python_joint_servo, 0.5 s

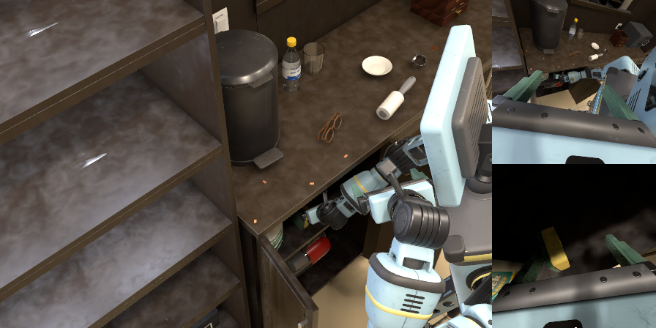R joints 34 34 -54 69 -11 -68 -64, 423 -441 77, 34 -63 -70, -87 -49 1, 110. L joints 119 37 -30 116 -62 85 29, 294 86 901, 15 -84 -53, -96 -26 14, 110. Torso joints 469. Camera 458 813 1812, 10 -64 -76, -99 -8 -6
right.servo_j([0.585, 0.590, -0.949, 1.196, -0.196, -1.194, -1.115])
right.gripper.move(0.110)
left.servo_j([2.071, 0.637, -0.518, 2.020, -1.088, 1.487, 0.501])
left.gripper.move(0.110)
torso.move(0.469)

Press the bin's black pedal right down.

right.servo_j([0.543, 0.655, -0.954, 1.256, -0.169, -1.218, -1.060])
left.servo_j([2.070, 0.637, -0.519, 2.020, -1.088, 1.487, 0.501])
